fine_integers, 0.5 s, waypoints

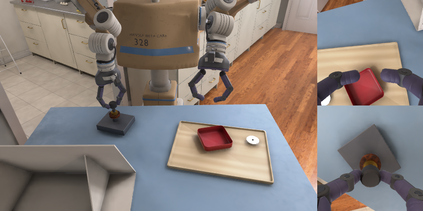R 474 -111 107, 0 -1 -100, 65 -76 0, 23, tips 0 -20 145, 0 20 147. L 573 235 195, 55 -10 -83, -18 -98 0, 27, tips 0 22 130, 0 -21 131. Base. Camera 1201 187 609, -81 -14 -56, -13 99 -5
47356,-11052,10734,29389,10951,-21,2259,0,-1953,14540,0,1966,14671,57348,23539,19525,29449,-2622,9036,2657,0,2189,13026,0,-2128,13077,0,0,0

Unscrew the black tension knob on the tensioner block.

47277,-11102,10839,30068,9020,-42,3269,0,-2596,14598,0,2597,14696,57312,23512,19541,29452,-2623,9039,2638,0,2196,13026,0,-2121,13091,41,-44,1
